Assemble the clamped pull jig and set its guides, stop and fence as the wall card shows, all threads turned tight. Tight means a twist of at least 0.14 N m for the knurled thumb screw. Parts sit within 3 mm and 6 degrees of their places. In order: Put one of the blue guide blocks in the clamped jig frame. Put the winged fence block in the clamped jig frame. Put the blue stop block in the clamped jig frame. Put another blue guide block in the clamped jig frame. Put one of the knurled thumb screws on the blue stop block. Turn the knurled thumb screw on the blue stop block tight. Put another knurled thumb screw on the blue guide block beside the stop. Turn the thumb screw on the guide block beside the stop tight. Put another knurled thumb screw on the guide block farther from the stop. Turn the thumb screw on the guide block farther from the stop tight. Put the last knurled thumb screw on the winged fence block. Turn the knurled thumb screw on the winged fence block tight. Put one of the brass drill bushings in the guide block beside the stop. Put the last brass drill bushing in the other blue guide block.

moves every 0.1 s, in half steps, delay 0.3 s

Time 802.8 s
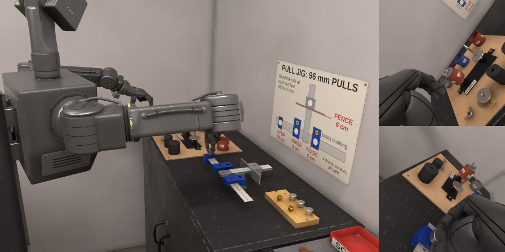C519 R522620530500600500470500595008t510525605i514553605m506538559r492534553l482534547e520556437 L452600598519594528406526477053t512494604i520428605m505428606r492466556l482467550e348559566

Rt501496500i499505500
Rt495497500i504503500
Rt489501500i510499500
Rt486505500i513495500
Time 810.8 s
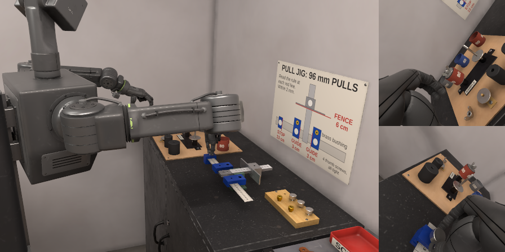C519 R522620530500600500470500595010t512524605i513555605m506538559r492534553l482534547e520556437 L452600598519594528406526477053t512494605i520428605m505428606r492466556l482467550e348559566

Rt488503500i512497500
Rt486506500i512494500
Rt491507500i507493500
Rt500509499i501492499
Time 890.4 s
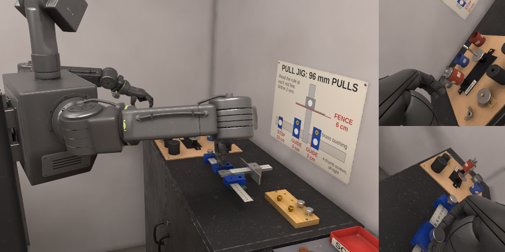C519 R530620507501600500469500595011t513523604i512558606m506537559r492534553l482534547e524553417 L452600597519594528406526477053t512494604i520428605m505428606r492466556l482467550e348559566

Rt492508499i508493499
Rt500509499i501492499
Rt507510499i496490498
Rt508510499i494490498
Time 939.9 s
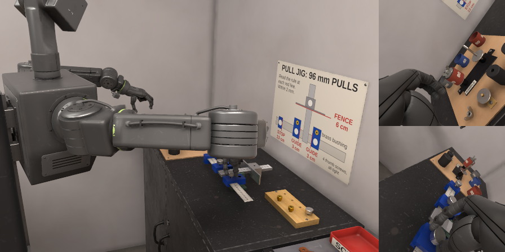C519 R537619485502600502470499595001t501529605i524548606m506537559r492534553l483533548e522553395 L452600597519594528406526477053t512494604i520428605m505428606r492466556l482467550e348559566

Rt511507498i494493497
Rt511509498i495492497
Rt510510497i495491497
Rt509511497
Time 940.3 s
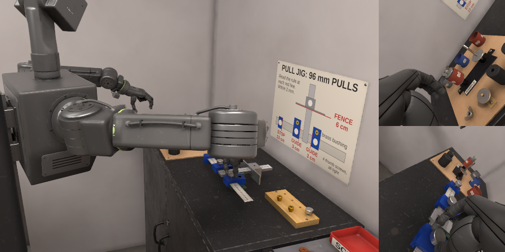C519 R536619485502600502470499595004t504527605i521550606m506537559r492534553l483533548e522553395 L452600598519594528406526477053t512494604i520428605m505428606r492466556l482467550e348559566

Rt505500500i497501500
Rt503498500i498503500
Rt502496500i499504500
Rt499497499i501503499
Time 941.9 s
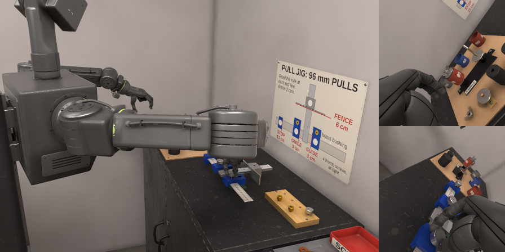C519 R536619485502600502470499595000t502530605i523547606m506537559r492534553l483533548e522553395 L452600597519594528406526477053t512494604i520428605m505428606r492466556l482467550e348559566

Rt510507497i494493497
Rt510509497i495492497
Rt509510497i496491497
Rt508511497
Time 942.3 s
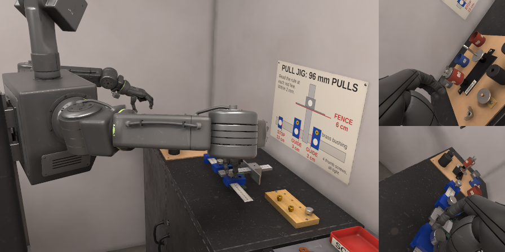C519 R537619485502600502470499595004t505527605i521550606m506537559r492534553l483533548e522553395 L452600598519594528406526477053t512494604i520428605m505428606r492466556l482467550e348559566

Rt504499500i498501500
Rt502496500i499504500
Rt500496500i500504500
Rt496497500i504503500
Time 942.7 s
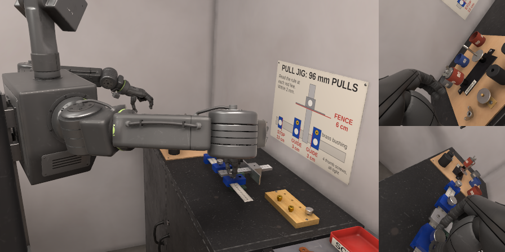C519 R536619485502600502470499595008t512524605i513553606m506537559r492534553l483533548e522553395 L452600597519594528406526477053t512494604i520428605m505428606r492466556l482467550e348559566

Rt490501500i510499500
Rt486505500i512495500
Rt488507500i510494500
Rt496508499i504493499
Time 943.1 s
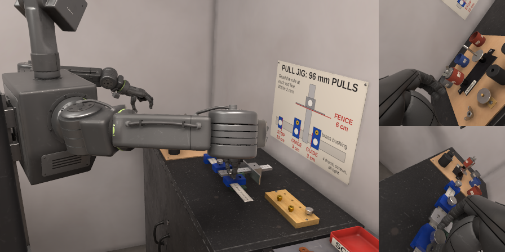C519 R536619485502600502470499595014t513520605i514557606m506537559r492534553l483533548e522553395 L452600597519594528406526477053t512494604i520428605m505428606r492466556l482467550e348559566

Rt504510499i497491498
Rt509511499i494489497
Rt510506500
Ri495493498
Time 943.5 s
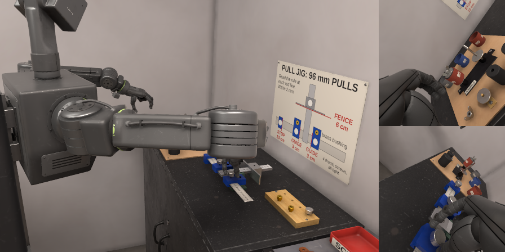C519 R536619485502600502470499595005t499526605i527551606m506537559r492534553l483533548e522553395 L452600597519594528406526477053t512494604i520428605m505428606r492466556l482467550e348559566

Rt509506499
Rt510506498i495493497
Rt510507498i495493497
Rt510508498i494493497
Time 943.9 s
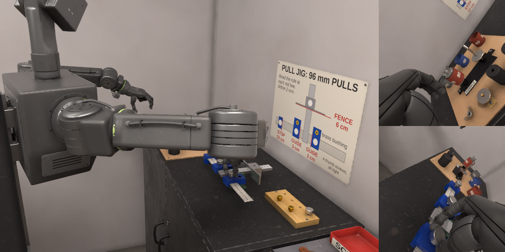C519 R537619485502600502470499595001t502529605i524548606m506537559r492534553l483533548e522553395 L452600597519594528406526477053t512494604i520428605m505428606r492466556l482467550e348559566

Rt510509498i494492497
Rt510510497i495491497
Rt509511497
Rt505500500i498501500
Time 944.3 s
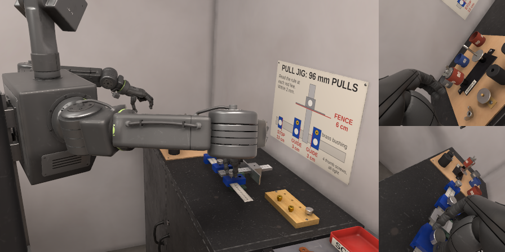C519 R536619485502600502470499595006t506526605i519551606m506537559r492534553l483533548e522553395 L452600598519594528406526477053t512494604i520428605m505428606r492466556l482467550e348559566

Rt503497500i499503500
Rt502496500i499504500
Rt498497499i502503499
Rt492499500i507501500
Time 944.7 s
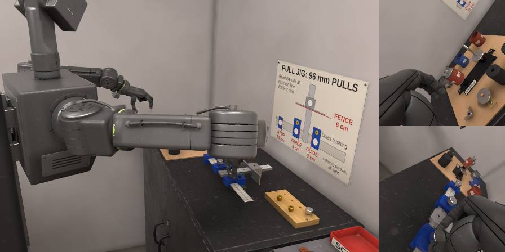C519 R536619485502600502470499595009t512523605i513554606m506537559r492534553l483533548e522553395 L452600598519594528406526477053t512494605i520428605m505428606r492466556l482467550e348559566

Rt487504500i512497500
Rt487507500i512494500
Rt493508499i507493499
Rt502509499i500492499
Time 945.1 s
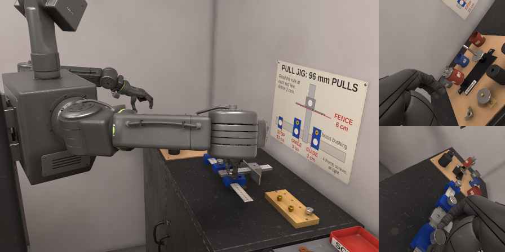C519 R536619485502600502470499595014t511520605i515557606m506537559r492534553l483533548e522553395 L452600597519594528406526477053t512494604i520428605m505428606r492466556l482467550e348559566

Rt508510499i495490498
Rt509510499i494490497
Rt509506500i495493498
hold
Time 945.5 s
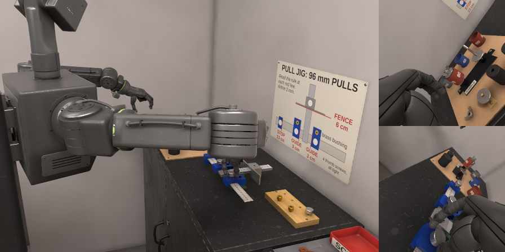C519 R536619485502600502470499595003t500528605i526550606m506537559r492534553l483533548e522553395 L452600597519594528406526477053t512494604i520428605m505428606r492466556l482467550e348559566

Rt510506499i495493497
Rt510506498i494493497
Rt511507498i494493497
Rt511508498i495492497
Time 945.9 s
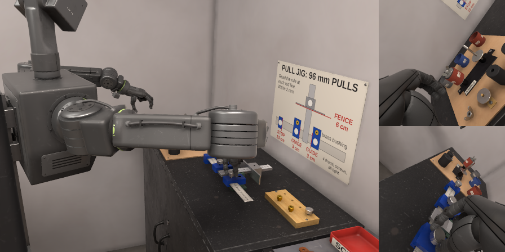C519 R536619485502600502470499595001t502529605i523549606m506537559r492534553l483533548e522553395 L452600597519594528406526477053t512494604i520428605m505428606r492466556l482467550e348559566

Rt511510497i496491497
Ri496491497
Ri498490497
Rt503498500i498502500
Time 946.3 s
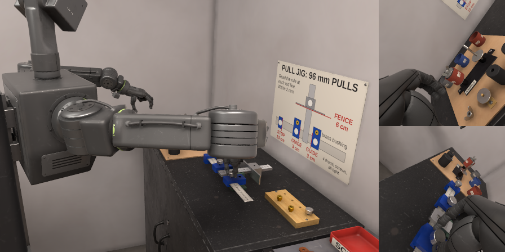C519 R536619485502600502470499595007t507525605i518552606m506537559r492534553l483533548e522553395 L452600598519594528406526477053t512494604i520428605m505428606r492466556l482467550e348559566

Rt502496500i499505500
Rt500496500i500504500
Rt495498500i505502500
Rt489502500i511498500
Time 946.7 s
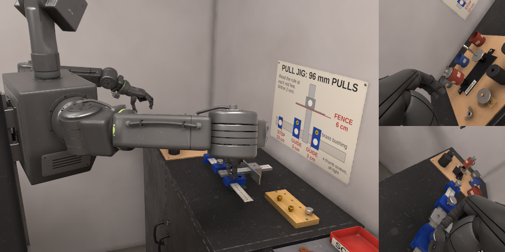C519 R536619485502600502470499595009t512524605i513554606m506537559r492534553l483533548e522553395 L452600597519594528406526477053t512494604i520428605m505428606r492466556l482467550e348559566

Rt487506500i513495500
Rt490507499i509493499
Rt498508499i502492499
Rt505510499i496490498
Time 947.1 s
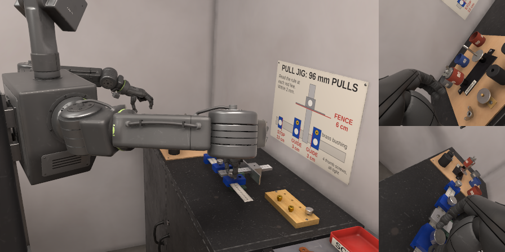C519 R536619485502600502470499595014t508520605i518557606m506537559r492534553l483533548e522553395 L452600597519594528406526477053t512494604i520428605m505428606r492466556l482467550e348559566

Rt509510499i494489497
Rt509506500i495493498
Ri496494498
Rt509505499i496495498
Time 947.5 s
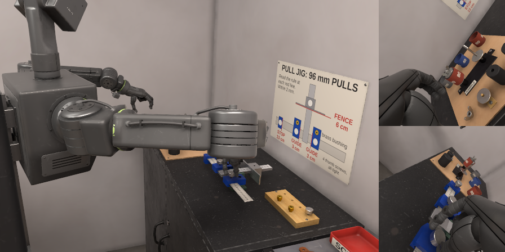C519 R536619485502600502470499595001t501529605i525548605m506537559r492534553l483533548e522553395 L452600597519594528406526477053t512494604i520428605m505428606r492466556l482467550e348559566

Rt509505498i495494497
Rt510506498i495494497
Rt510507498i495493497
Rt510509497i495492497
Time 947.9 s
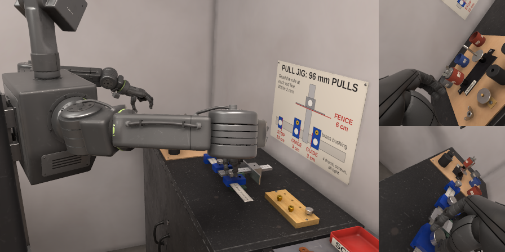C519 R536619485502600502470499595001t503529605i523548606m506537559r492534553l483533548e522553395 L452600597519594528406526477053t512494604i520428605m505428606r492466556l482467550e348559566

Rt509510497
Rt508511497i497491497
Rt504500500i498501500
Rt502497500i498504500
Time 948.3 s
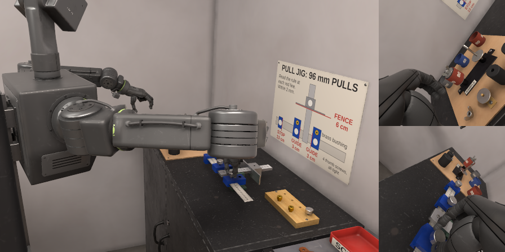C519 R536619485502600502470499595007t508525605i517552606m506537559r492534553l483533548e522553395 L452600598519594528406526477053t512494604i520428605m505428606r492466556l482467550e348559566

Rt501496500i499504500
Rt497497500i503503500
R500500498t491500500i509500500
Rt487504500i513496500
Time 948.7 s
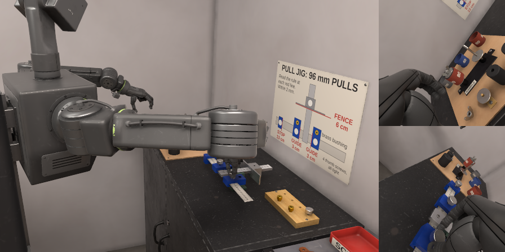C519 R536619485502600502470499595011t513523605i513555606m506537559r492534553l483533548e522553395 L452600597519594528406526477053t512494604i520428605m505428606r492466556l482467550e348559566

Rt488507500i512494500
Rt494508499i505493499
Rt502510499i498491498
Rt508511499i494489497
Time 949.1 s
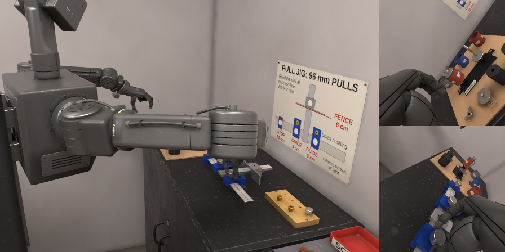C519 R537619485502600502470499595013t505521605i521556606m506537559r492534553l483533548e522553395 L452600597519594528406526477053t512494604i520428605m505428606r492466556l482467550e348559566

Rt510506500i494492498
hold
Rt509504499
Ri496494498
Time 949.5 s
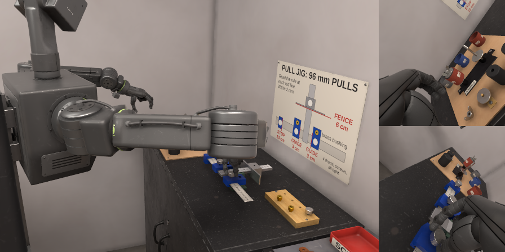C519 R537619485502600502470499595000t502531605i524547605m506537559r492534553l483533548e522553395 L452600597519594528406526477053t512494604i520428605m505428606r492466556l482467550e348559566

Rt509506498i495494497
Rt510507498i495494497
Rt510508498i494493497
Rt510509497
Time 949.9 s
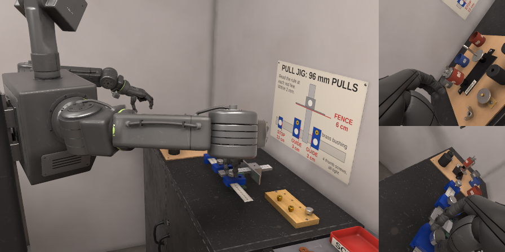C519 R537619485502600502470499595002t504528605i522549606m506537559r492534553l483533548e522553395 L452600598519594528406526477053t512494604i520428605m505428606r492466556l482467550e348559566

Rt509510497i497491497
Rt505500500i498501500
Rt503498500i498503500
Rt502496500i498505500
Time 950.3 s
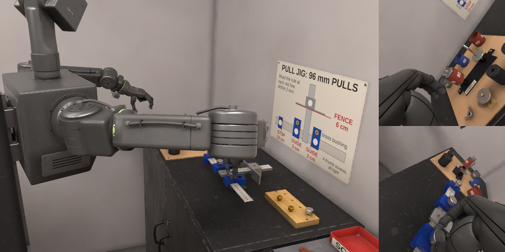C519 R537619485502600502470499595008t509524605i515552606m506537559r492534553l483533548e522553395 L452600597519594528406526477053t512494604i520428605m505428606r492466556l482467550e348559566

Rt499497500i501503500
Rt493499500i506501500
Rt488503500i512497500
Rt487506500i513494500
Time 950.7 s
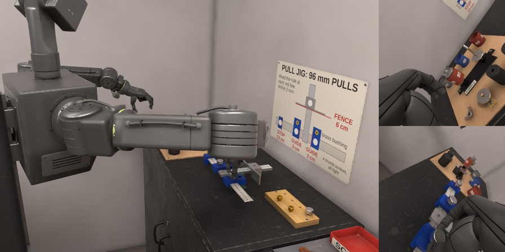C519 R537619485502600502470499595012t514522605i512556606m506537559r492534553l483533548e522553395 L452600597519594528406526477053t512494604i520428605m505428606r492466556l482467550e348559566

Rt492507499i508493499
Rt500509499i501492499
Rt506510499i495490498
Rt509511499i494490497
